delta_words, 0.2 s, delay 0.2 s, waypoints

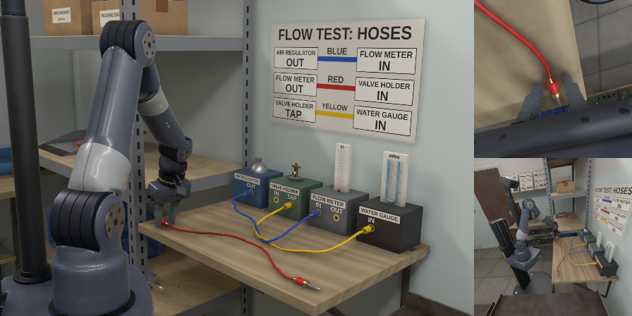R -195 470 1339, -17 97 20, -75 0 -66, 34. Base. Camera 1345, 0 21 98, 100 -1 0

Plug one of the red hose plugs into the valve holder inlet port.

R right 0 tipaway 0 close 34 B500500500
